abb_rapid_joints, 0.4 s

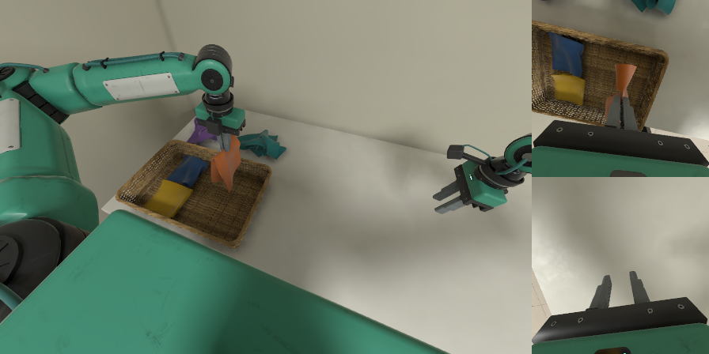R joints 88 62 -90 110 -86 82 -44, 544 -309 172, 1 14 -99, 100 1 1, 32. L joints 96 63 -87 126 95 -98 -114, 458 289 244, 0 7 -100, 5 -100 -7, 3. Torso joints 638. Base. Head 22 52. Camera 125 28 622, 57 23 -79, 38 -93 0
T_ROB_R: MoveAbsJ [88.0,62.4,-90.3,109.6,-86.4,82.1,-43.9], vmax, fine, tool0;
T_ROB_R: g_MoveTo 32.2;
T_ROB_L: MoveAbsJ [95.6,62.5,-87.0,125.5,95.1,-98.3,-113.8], vmax, fine, tool0;
T_ROB_L: g_MoveTo 3.0;
Set_torso [638.2];
Set_base [0.0,0.0,0.0];
Set_head [22.1,51.9];

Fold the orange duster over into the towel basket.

T_ROB_L: MoveAbsJ [95.0,71.2,-86.1,126.7,93.6,-99.9,-121.2], vmax, fine, tool0;
T_ROB_L: g_MoveTo 5.4;
Set_base [0.1,0.0,0.0];
